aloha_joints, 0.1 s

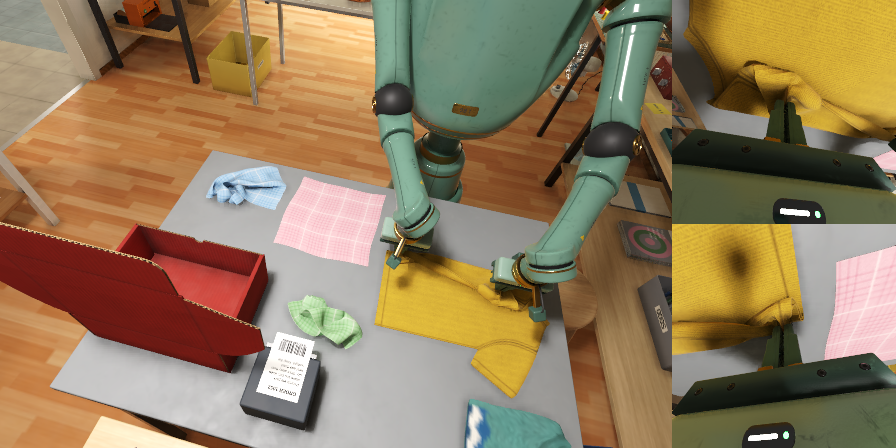R joints 28 -12 -16 56 140 123 158, 399 -74 28, -29 0 -96, -1 -100 0, 3. L joints 44 10 -47 49 80 -112 61, 451 172 42, -29 -1 -96, -1 -100 1, 3. Torso joints 448. Base. Camera 959 -156 784, -61 -9 -79, -23 97 6
[0.763, 0.182, -0.828, 0.852, 1.400, -1.950, 1.069, 0.03, 0.486, -0.204, -0.271, 0.976, 2.437, 2.139, 2.749, 0.03, 0.448, 0.000, 0.000, 0.000]

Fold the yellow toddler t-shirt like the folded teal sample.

[0.781, 0.153, -0.834, 0.769, 1.374, -1.903, 1.015, 0.00, 0.501, -0.212, -0.258, 0.936, 2.440, 2.119, 2.756, 0.01, 0.448, 0.000, 0.000, 0.000]
